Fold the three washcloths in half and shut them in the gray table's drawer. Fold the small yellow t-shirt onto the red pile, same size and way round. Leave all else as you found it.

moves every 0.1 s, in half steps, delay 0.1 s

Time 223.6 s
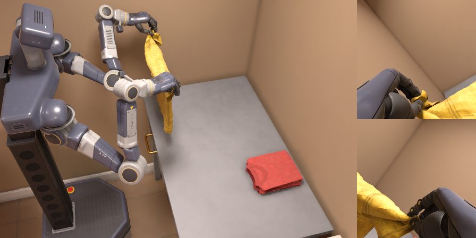C547 R493734506539587531568450554000t517547622i527555626m503550625r488547622l473549610e457771439 L469734603548587515418550472000t516454621i520439626m505443625r487448622l473446609e435747532

hold
hold
hold
hold
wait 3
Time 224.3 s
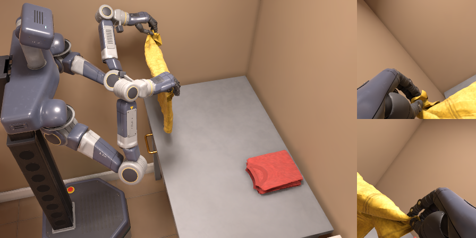C547 R493734506539587531568450554000t517547622i527555626m503550625r488547622l473549610e457771439 L469734603548587515418550472000t516454621i520439626m505443625r487448622l473446609e435747532

hold
hold
hold
hold
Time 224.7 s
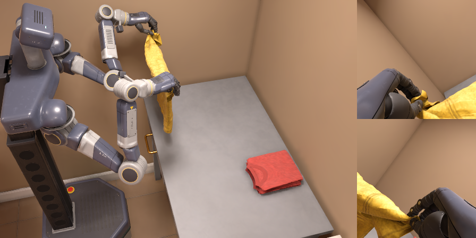C547 R493734506539587531568450554000t517547622i527555626m503550625r488547622l473549610e457771439 L469734603548587515418550472000t516454621i520439626m505443625r487448622l473446609e435747532

R476514496500510500500 L477516498501498502500
R456530492499520502500 L457532493501496502500
R447536490499524502500 L447536490499496502500
R449536489499524502500e495500481 L448536492499496502500
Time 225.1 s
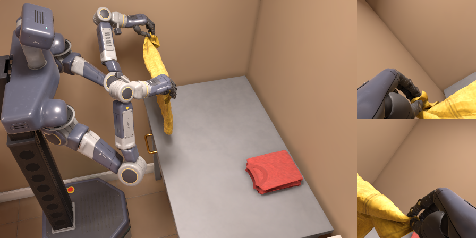C547 R487739504541587527573451548000t517547622i527555626m503550625r488547622l473549610e456774439 L464739602547587516418549471000t516454621i520439626m505443625r487448622l473446609e434751530

R456536492497522503500e495486468 L457538493499496504500
R463536494497520503500e495480468 L463538494499496504500
R474536497497512505500e491488467 L474538497497496505500
R487538497498504507500e483498467 L487538499498498507500
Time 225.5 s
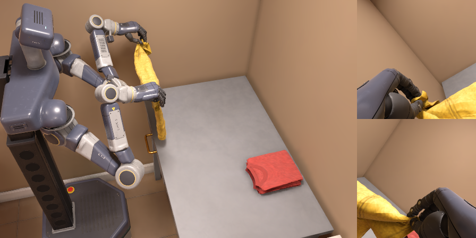C547 R479747502543588519581453536000t517547622i527555626m503550625r488547622l473549610e454771432 L455747601544588517418547468000t516454621i520439626m505443625r487448622l473446609e432756528

R500536500498500507500e479502470 L501536502498500507500
R509534504497500505500e482510480 L509534504498500507500
R518530505497500505500e485518492 L518530505497500505500
R525526508e487524497 L525526508
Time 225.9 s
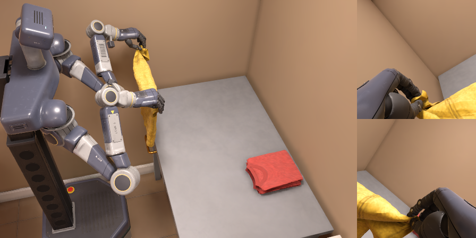C547 R480755502539591517583457536000t517547622i527555626m503550625r488547622l473549610e451773427 L456755601539591516416542467000t516454621i520439626m505443625r487448622l473446609e429762527

R530524510e487522499 L530524510
R532522510 L532522510501500502500
R534522509500500500500 L534522509e491514496
R536524509499500502500 L536524509e490512494
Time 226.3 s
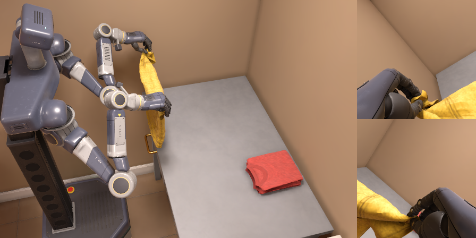C547 R487761504538591517583459536000t517547622i527555626m503550625r488547622l473549610e448778427 L463761603538591515415541467000t516454621i520439626m505443625r487448622l473446609e428766526

R536526509e492526515 L536528511498500501500
R536530511e488530518 L536532511499500502500
R537532513499500502500 L537532513499500502500
R537532513 L536534511
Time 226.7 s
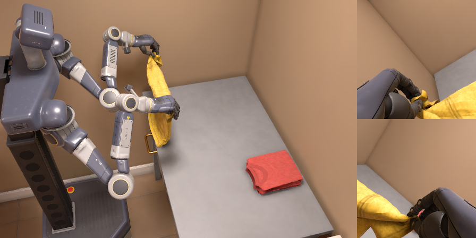C547 R495767506536592516584461537000t517547622i527555626m503550625r488547622l473549610e446783430 L472767605536592514414539466000t516454621i520439626m505443625r487448622l473446609e426769526

R538534510499500502500 L536534511499500502500
R538534510 L538534510
R538532510 L539534512501500502500
R538534510499500502500 L536534511501500502500
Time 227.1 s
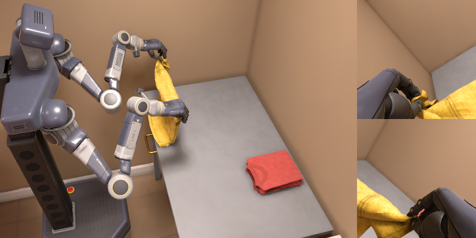C547 R504775508534593515585463537000t517547622i527555626m503550625r488547622l473549610e445786432 L481775607535593513413537466000t516454621i520439626m505443625r487448622l473446609e426773528

R538534510 L536534511499498502500e502506508
R536532511501500502500 L538534510499498502500e502504508
R538534510501500502500 L538534510499500502500e503506512
R538536510499500502500 L538536510e504508515
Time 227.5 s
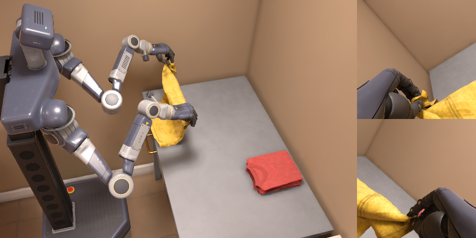C547 R513783510532594515586465538000t517547622i527555626m503550625r488547622l473549610e445787434 L490783609532594513413535465000t516454621i520439626m505443625r487448622l473446609e426774530

R539538512497500503500 L541538511499500502500
R541538511499500502500 L541538511499500504500
R543538511499500504500e512492513 L541540511499500504500
R541540511497500505500e514490515 L541540511499500504500
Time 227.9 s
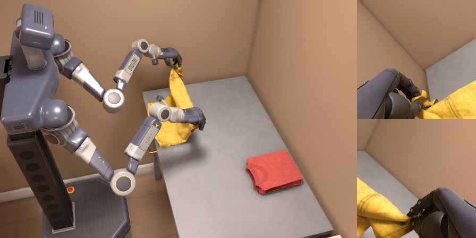C547 R523792512529595513587468538000t517547621i527555626m503550625r488547622l473549610e447787437 L499792611530595512412532465000t516454621i520439626m505443625r487448622l473446609e428776534

R543540511497502503500e516492518 L541540511497500505500
R543540511499502504500 L541542511497500505500
R543540511499500504500 L543540511499500504500
R541540511499500504500 L543540511499500504500
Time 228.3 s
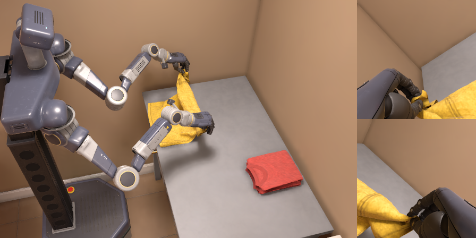C547 R532801515525596511588472538000t517547621i527555626m503550625r488547622l473549610e450785441 L509802614525596510410527465000t516454621i520439626m505443625r487448622l473446609e430776540

R541540511497500503500 L541540511499500502500
R538536510497500503500 L538538510499500502500e514492529
R522520506 L522522506
hold
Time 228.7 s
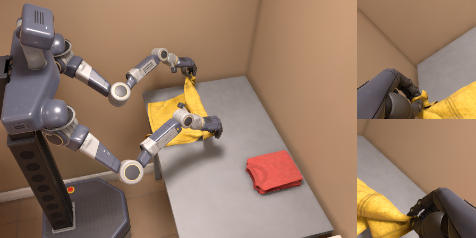C547 R541810517522597509589476539000t517547621i527555626m503550625r488547622l473549610e453783446 L518810616522597508410524465000t516454621i520439626m505443625r487448622l473446609e433775545

R498498499 L496496499
hold
hold
hold
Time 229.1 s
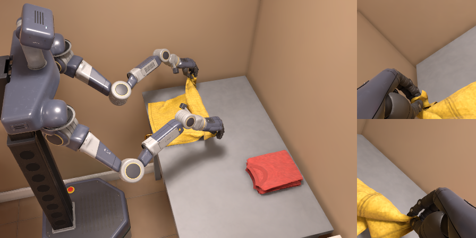C547 R542810517522597510589476539000t517547621i527555626m503550625r488547622l473549610e453783446 L518810616523597509410525465000t516454621i520439626m505443625r487448622l473446609e433775545

hold
hold
R496498501
hold
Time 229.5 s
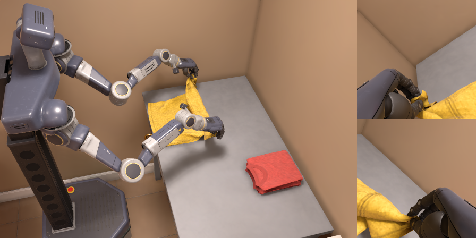C547 R542811517522597510589476539000t517547621i527555626m503550625r488547622l473549610e453783446 L518810616523597509410525465000t516454621i520439626m505443625r487448622l473446609e433775545

hold
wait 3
L498498501 B503500500
B512500500
B525500500
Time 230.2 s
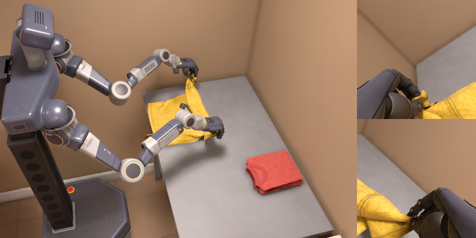C547 R542810517523597510589476539000t517547621i527555626m503550625r488547622l473549610e455783447 L518810616523597509410525465000t516454621i520439626m505443625r487448622l473446609e435775546

B535500500
B540500500
B540500500
B535499501
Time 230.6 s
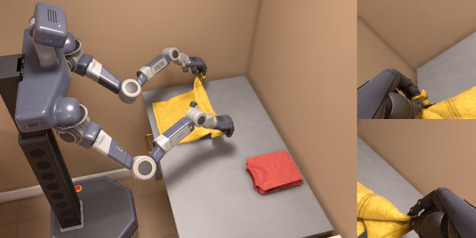C547 R558811521522597509589476539000t517547621i527555626m503550625r488547622l473549610e471783451 L535811620523597509410524465000t516454621i520439626m505443625r487448622l473446609e451775550

B525499501
B512500500
hold
hold
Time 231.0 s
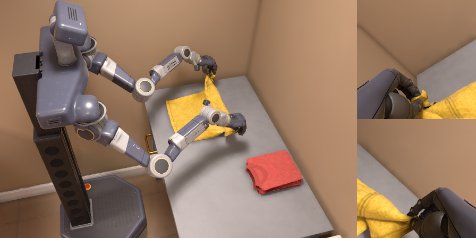C547 R567811523522597509589476539000t517547621i527555626m503550625r488547622l473549610e478783452 L543811622523597509410524465000t516454621i520439626m505443625r487448622l473446609e457775551

hold
hold
hold
hold
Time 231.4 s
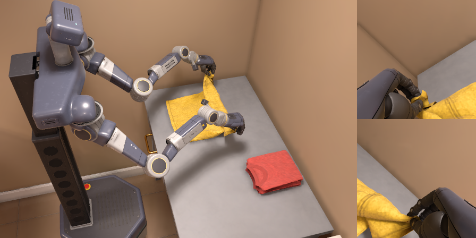C547 R566811523522597510589476539000t517547621i527555626m503550625r488547622l473549610e478783452 L542810622523597509410525465000t516454621i520439626m505443625r487448622l473446609e457775551

hold
hold
hold
hold
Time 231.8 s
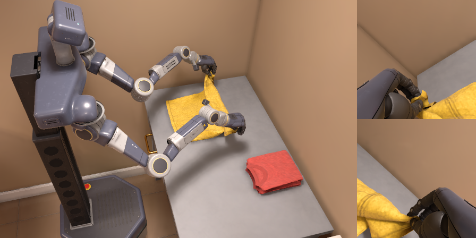C547 R566810523522597510589476539000t517547621i527555626m503550625r488547622l473549610e478783452 L542810622523597509410525465000t516454621i520439626m505443625r487448622l473446609e457775551

hold
hold
hold
R507514502500502500500 L505516503
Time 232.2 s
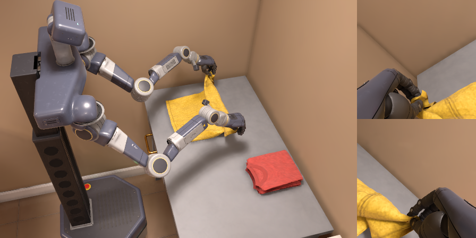C547 R566811523522597510589476539000t517547621i527555626m503550625r488547622l473549610e478783452 L542810622523597509410524465000t516454621i520439626m505443625r487448622l473446609e457775551

R515532502499502502500 L516534506499500502500
R519542503499502502500 L521542509
R522540504499504502500 L519540509499500502500
R519538503499504502500 L517540508499500502500
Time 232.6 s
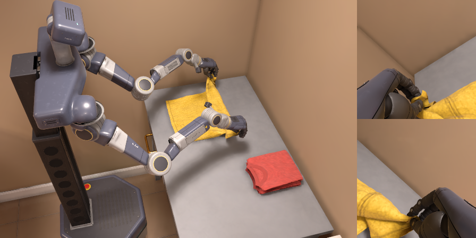C547 R570818524521597509590478538000t517547621i527555626m503550625r488547622l473549610e479783456 L546818623521597508409523464000t516454621i520439626m505443625r487448622l473446609e458776556

R518536503499504502500 L516538506499500502500
R515536502 L514536506499500502500
R513532503501502502500 L512534507499500502500
R511532503499504502500 L512532505501500502500
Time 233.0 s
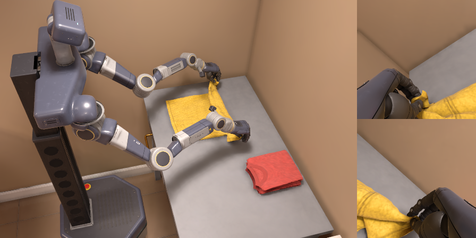C547 R574826524519598507591480536000t517547621i527555626m503550625r488547622l473549610e480783461 L550826625519598507409520464000t516454621i520439626m505443625r487448622l473446609e459777562

R511530501499504502500 L511530503501500502500
R511530501499504502500 L510530506499500502500
R511528501 L509528504499500502500
R504516501 L505516503
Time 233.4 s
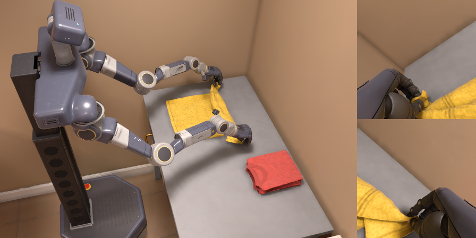C547 R577834525517598506593483533000t517547621i527555626m503550625r488547622l473549610e481782467 L553834626517598506408518464000t516454621i520439626m505443625r487448622l473446609e459777568

hold
R498498499
hold
hold
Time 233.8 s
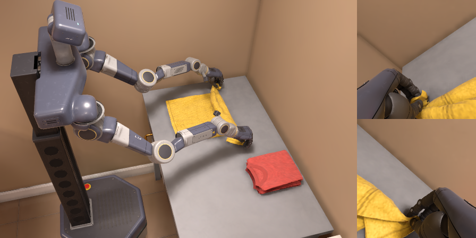C547 R578835525517598506593482533000t517547621i527555626m503550625r488547622l473549610e481782467 L554835626516598506408518464000t516454621i520439626m505443625r487448622l473446609e459777569

hold
hold
R496496499 L498498499
L497498497
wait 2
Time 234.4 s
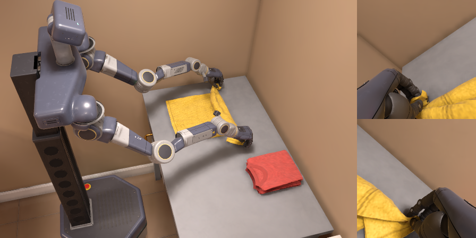C547 R578835525517598506593482533000t517547621i527555626m503550625r488547622l473549610e481782467 L554835626516598506408518464000t516454621i520439626m505443625r487448622l473446609e459777569

hold
Rt501519491i493483493m501495497r500501500l499501500 Lt502482492i501518494m500507497r500499500
Rt500508497i493490496m501500499r500505500l499505500 Lt500493497i501512496m499504498r500497500l500497500
Rt498494501i495499498m501506500r500509500l499507500 Lt499505502i501505499m499501500r500495500l500495500
Rt498488503i496502499m501507501r500509500l500509500 Lt498510503i499502499m499500500r500495500l500494500
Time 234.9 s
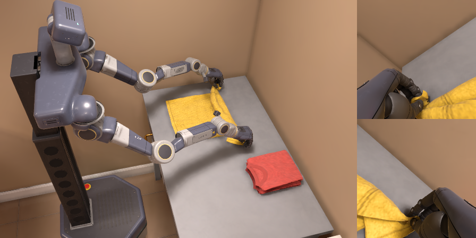C547 R578835525517598506593482533000t516548621i524558627m504552624r488551621l472553610e481782467 L554835626516598506408518464000t517455622i522440626m504443625r487445622l473443609e459777569

Rt498486503i497500498m501508501r500507500 Lt498511503i499502499
Rt498487503m500506501l501505500 Lt498509502m500499500
Rt500492501i499504500m500505500r500505500l500506500 Lt499507501i500497500m501496500r500496500l500496500
Rt500497500 Lt500503500
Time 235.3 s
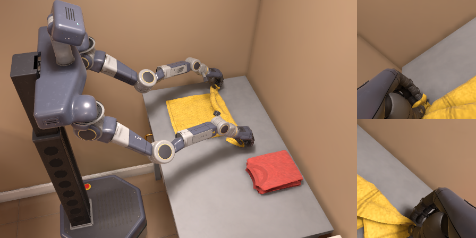C547 R578835525517598506593482533012t514533625i521558625m504560626r488558621l473560610e481782467 L554835626516598506408518464010t515467625i521442625m504442625r487441622l473439609e459777569

Li500497500m500497500
hold
Rt500497500i500504500m500503500r500504500l500504500 Lt500503500i500496500m500496500r500496500l500496500
hold
Lt500503500m500497500
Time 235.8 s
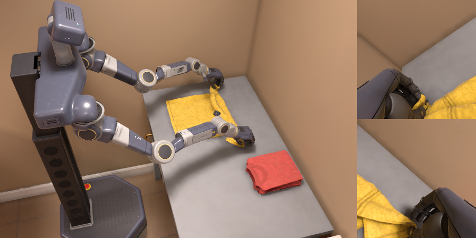C547 R578835525517598506593482533017t515531624i521563625m504563625r488563621l472565610e481782467 L554835626516598506408518464016t515469624i521438625m504437625r487437622l473434609e459777569

hold
Rt501496500i500504500m500504500r500504500l500504500 Lt500504500i500496500m500496500r500496500l500497500
Lt500504500
hold
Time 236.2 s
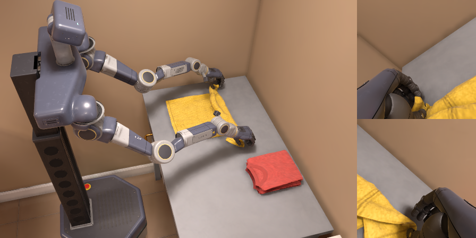C547 R578835525517598506593482533026t515527625i521567625m504567625r488568621l472570610e481782467 L554835626516598506408518464025t515473624i521433625m504433625r487432622l473430609e459777569

hold
Rt500496500i500504500m500504500r500504500l501504500 Lt500504500i500496500m500496500r500496500l499496500
hold
hold
hold
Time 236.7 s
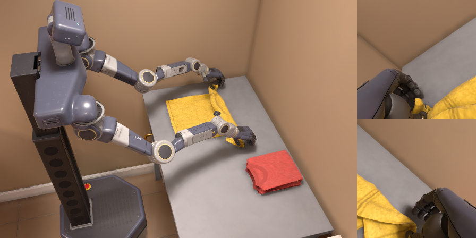C547 R578835525517598506593482533034t515523624i521572625m504571625r488572622l473574610e481782467 L554835626516598506408518464033t515477624i521429625m504428625r487428622l472426609e459777569

R496484499 L496484499e506488498
R494458500 L495460497
R494440500e511480487 L495440495
R492436500 L493436496
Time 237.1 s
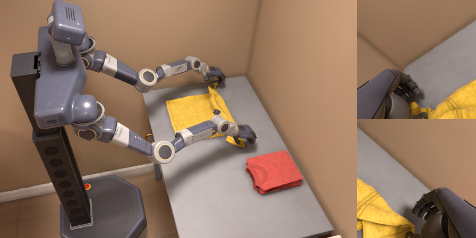C547 R578829525517598506593482533035t515522624i521572625m504572625r488572622l473575610e482780465 L554830625516598506408518464034t514477624i521428625m504428625r487428622l472426609e460775566

R494450500 L495450497
R496476501501500502500 L496476499
hold
hold
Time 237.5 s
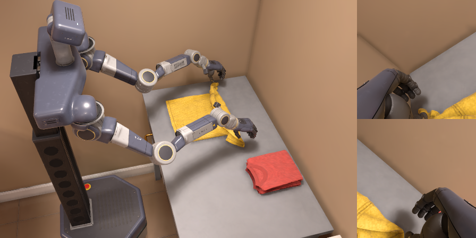C547 R577821525516599506593483533035t515522624i521572625m504572625r488572622l473575610e483778463 L553822625516598506408518464034t514477624i521428625m504428625r487428622l472426609e461773564

hold
R482476503497490503500 L487476485500510506500
R469452507492482508500 L477452471499520511500
R464442506493478512500 L474442466497524513500
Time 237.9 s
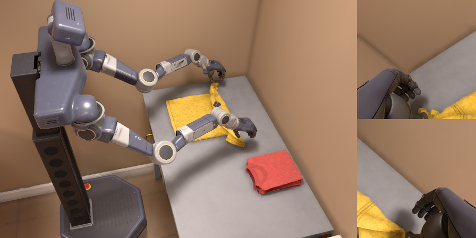C547 R575818526514599505591485538035t515522624i521572625m504572625r488572622l473575610e484777462 L552818623514599505406515469034t514478624i521428625m504428625r487428622l472426609e462771562

R462446506493478512500 L472446466498526515500e512466492
R465446508493478512500 L474446468500526515500
R465446510491478513500 L476446467498524515500
R465444508491478511500 L476446467498524515500
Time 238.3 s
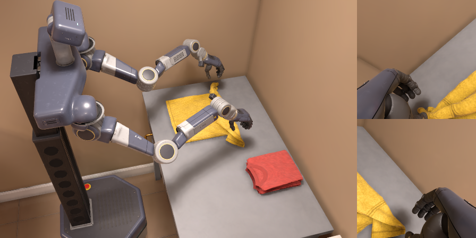C547 R567806527504600501585496553035t515522625i521572625m504572625r488572622l473575610e486771461 L546807615504600503401504487034t514478624i521428625m504428625r487428622l472426609e464764559

R463444508493478510500e516460506 L474446468497526513500
R463444508493478512500 L474446466497526513500
R465446508493478512500 L474444466500524515500
R465446510493478512500 L474446466500524515500
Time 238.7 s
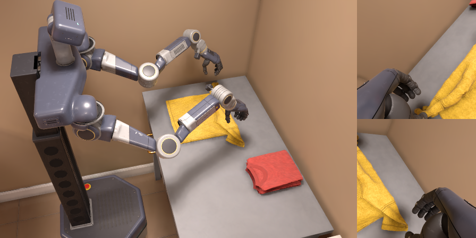C547 R559795528496600495574506566035t515522625i521572625m504572625r488572622l473575610e489763462 L541795608494600502400494506034t514478624i521428625m504428625r487428622l472426609e465758558

R467450509493480510500 L477450469497524513500
R478470504496488507500 L484470482498514509500
R490490501 L493490496
hold
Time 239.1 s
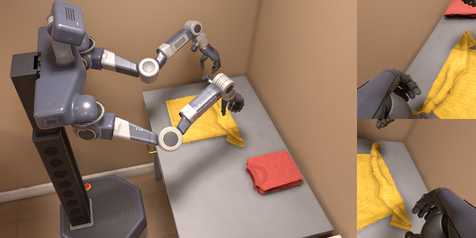C547 R554786530491599490565514574035t515522625i521572625m504572625r488572622l473575610e490758464 L537787603486599503403486519034t514478624i521428625m504428625r487428622l472426609e466753559

hold
R498498501
hold
R485508500499506498500 L485506498499498498500e497504488
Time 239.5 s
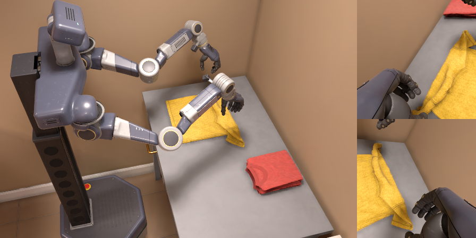C547 R554786530491599490565514574035t515522625i521572625m504572625r488572622l473575610e490758464 L537787603486599503403486519034t514478624i521428625m504428625r487428622l472426609e466753559

R461524501499514496500 L462524496499494496500e488524466
R444536499501520496500 L445536495499490496500e484536457
R439538498503522497500 L440538494501488496500
R440538500503524497500 L440538494501488496500
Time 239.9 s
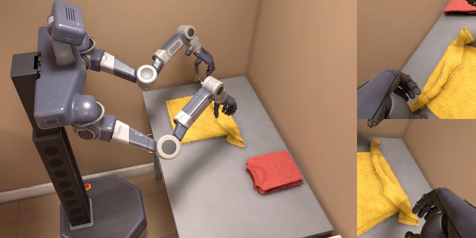C547 R544793530492599492575511565035t515522625i521572625m504572625r488572622l473575610e487768458 L527793602489599502401489513034t514478624i521428625m504428625r487428622l472426609e462760549

R440540500503524495500e478542475 L441540496499490496500
R440538502501522496500i500499500 L443540497499490496500
R440538502501522498500 L443538495501488496500
R440538502501522498500 L443538495499488496500
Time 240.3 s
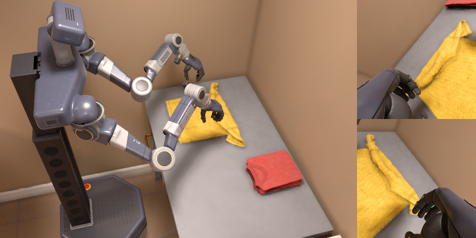C547 R532802530494600495586508551035t515522624i521571625m504572625r488572622l473575610e481778453 L515802600493600501400493504034t514478624i521428625m504428625r487428622l472426609e456770541

R440538502503522497500 L441538496499488496500e469532471
R440540500503524495500 L441538496499488496500e467530470
R440540500501524496500 L443538495501490496500e465532472
R440538502501522498500 L443540495501490498500e464532475
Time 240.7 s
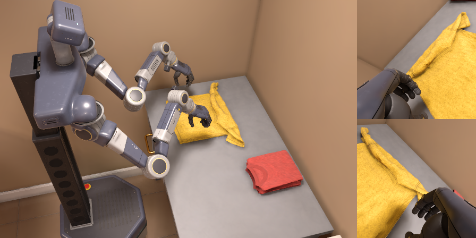C547 R519811530497600498594504535035t515522625i521571625m504572625r488572622l473575610e475787452 L502811599497600500400497496034t514478624i521428625m504428625r487428622l472426609e448777534

R442538502501522498500 L443540495499488498500e460532476
R442538502501522496500m500499500l500499500 L443540495499488496500m500501500r500501500e458530476
R440540502501522496500 L441540496499490496500e458526476
R452530501501518498500 L453530496499492496500
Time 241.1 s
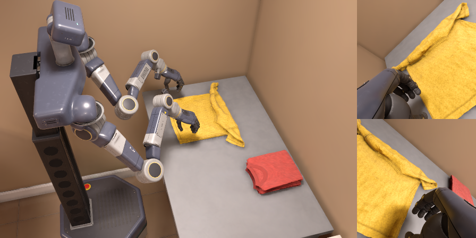C547 R506820531500600500598500518035t515522625i521571625m504571625r488572622l473574610e468795453 L490820598499600500401499487034t514478624i521428625m504428625r487428622l472426609e439784528

R477512500
R494502502 L496502499
hold
hold
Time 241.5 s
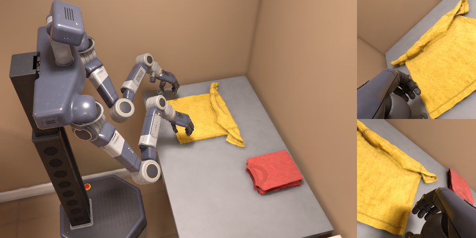C547 R504821531500600500599500515035t515522625i521571625m504571625r488572622l473574610e467797453 L488822598500600500401500485034t514478624i521428625m504429625r487428622l472426609e437785527

hold
R500524500 L501522502
R504548501 L505546503
R504552501e485512492 L504554501
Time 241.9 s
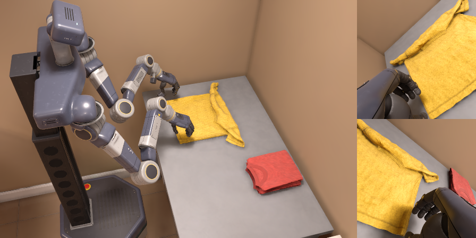C547 R504827531500600500599500515035t515522625i521571625m504571625r488572622l473574610e464799453 L488827598500600499401500486034t514478624i521428625m504429625r487428622l472426609e435787528

R504546501 L502548501
R502538501 L502538501
R500532500 L500530500
R500526500 L500524500
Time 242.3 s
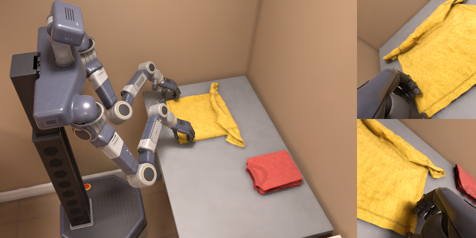C547 R505836531500600500599500515035t515522625i521571625m504571625r488572622l473574610e462801452 L489836599500600499401500485034t514478624i521428625m504429625r487428622l472426609e432790529

R500520500 L498520501e498500499
L498512501
hold
hold
